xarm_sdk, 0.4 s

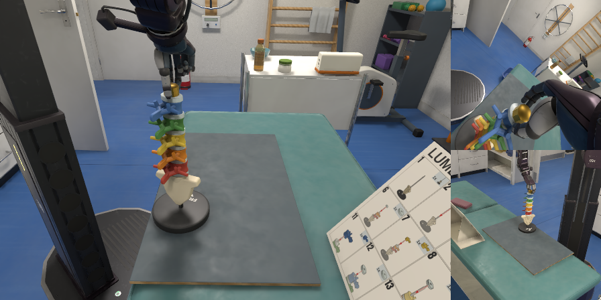R 63 -416 337, 0 0 -100, 75 66 0, 38, tips 13 14 104, 20 65 105, 5 64 106, -8 34 56, -18 33 50. Base. Camera -249 -854 525, 62 58 -53, 69 -72 2
arm.set_servo_cartesian([63.3, -416.5, 337.2, -179.8, -0.1, 131.2])
arm.set_gripper_position(400)
arm.move_thumb(12.9, 14.1, 104.5)
arm.move_index(19.9, 64.9, 105.3)
arm.move_middle(5.1, 64.4, 105.7)
arm.move_ring(-8.4, 33.6, 55.6)
arm.move_little(-18.3, 32.7, 50.3)
base.move(0.0, 0.0, 0.0)

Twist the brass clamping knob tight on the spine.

arm.set_servo_cartesian([63.6, -416.2, 337.2, -179.8, -0.2, 130.9])
arm.set_gripper_position(286)
arm.move_thumb(12.9, 19.1, 104.5)
arm.move_index(19.9, 59.9, 105.3)
arm.move_middle(5.1, 58.4, 105.7)
arm.move_ring(-8.4, 33.6, 55.7)
arm.move_little(-18.1, 32.7, 50.4)
